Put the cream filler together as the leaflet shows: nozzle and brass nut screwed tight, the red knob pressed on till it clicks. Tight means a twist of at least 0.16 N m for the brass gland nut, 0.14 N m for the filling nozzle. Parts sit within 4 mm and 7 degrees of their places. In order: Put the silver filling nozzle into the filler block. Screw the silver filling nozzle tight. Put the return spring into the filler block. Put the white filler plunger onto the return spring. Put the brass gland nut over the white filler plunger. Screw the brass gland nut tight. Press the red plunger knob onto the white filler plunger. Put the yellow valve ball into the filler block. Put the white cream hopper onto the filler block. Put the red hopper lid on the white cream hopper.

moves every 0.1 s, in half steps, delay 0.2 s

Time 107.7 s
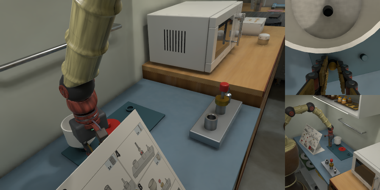C532 R457624353500600500576500565017e511475309

hold
R504484500
R507464504500502500500
R519452516
R538452535500504500500
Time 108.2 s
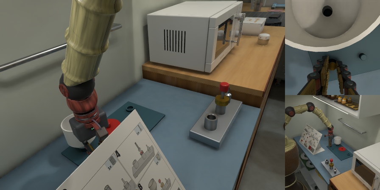C532 R457622353500600500576500565016e511474309

R560462553500504500500
R579472570500506500500
R594480562500508500500
R604484538500508500500
R611478512501508498500
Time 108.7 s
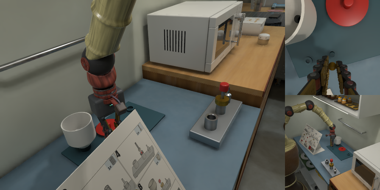C532 R472613366499600500579501562016e521467314

R617472491501508498500
R611470481501506498500
R599478479501504498500
R576488483499504497500
R555500485
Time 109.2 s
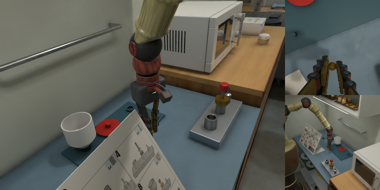C532 R501607367498600501583501556016e538455315

R531502491
R514500494501500498500
hold
hold
hold
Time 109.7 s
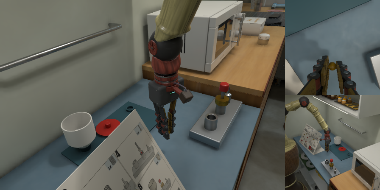C532 R512607365500600500584500555016e544452314

B498497500
B492490500
B484481500
B477473500
B473468500
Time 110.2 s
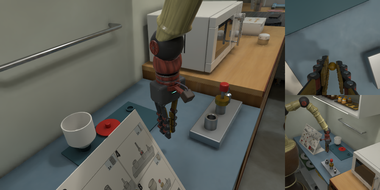C532 R514607366500600501584499555016e546452315

B473468501
B477472501
B483479500
B491489500
hold
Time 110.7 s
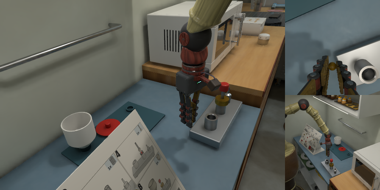C532 R533607377499600500584501555016e564452325

hold
hold
hold
R512478502
R517458502500502500500
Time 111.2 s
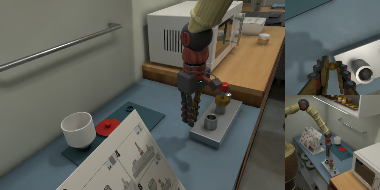C532 R534607377500600501583500555016e567452326

R533448506500504500500
R550452508500504500500
R561460513500504500500
R564470515498504499500
R553490511498504499500
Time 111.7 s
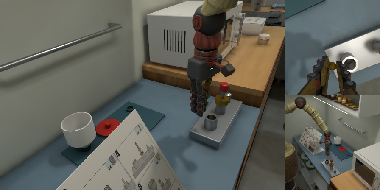C532 R543597379499600501585500553016e573445323

R535508507
R518524500
R505526498
R501514498
hold
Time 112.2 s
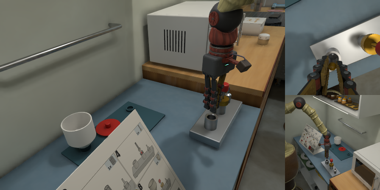C532 R553599382499600499586501551016e579445325

hold
hold
R501498498
R501500498
hold
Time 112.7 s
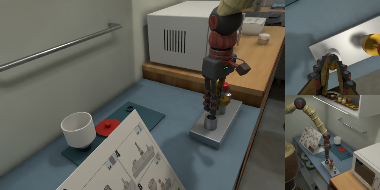C532 R553600382499600500586501551016e579446326

hold
hold
R501510498
R501522498
R501524498
R501518498
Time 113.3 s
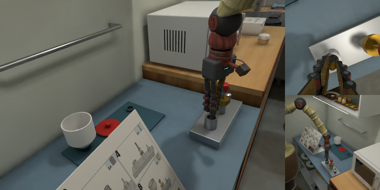C532 R553601382500600500586501551016e578447327

R502510496
hold
hold
hold
hold
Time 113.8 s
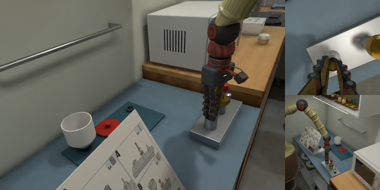C532 R553606382500600500586501551016e577450329

hold
R501494498
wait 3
R501498498500500500540
R501496498500500500540
R501496498500500500540
R501496498502500501540
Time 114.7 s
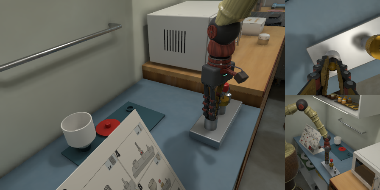C532 R553606382500600500586501551016e577449329

R502496496502500501540
R502496496500500500540
R501496498500500500540
R501498498500500500540
R501496498500500500540
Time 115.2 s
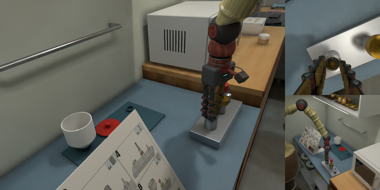C532 R553606382499600500586501551034e577449329

R502496496500500500540
R501496498500500500540
R501498498500500500540
R501496498500500500540
R501496498500500500537
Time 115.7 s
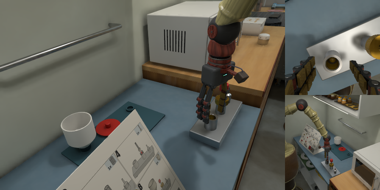C532 R553606382500600500586501551079e577449329

hold
hold
hold
hold
hold
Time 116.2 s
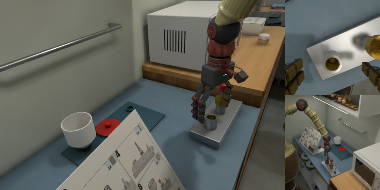C532 R553606382500600500586501551120e577449329

hold
R502496496
hold
R499492497
R490482497
R473472495
R440468494500498500500
R407470492500496500500
R387474491500496500500
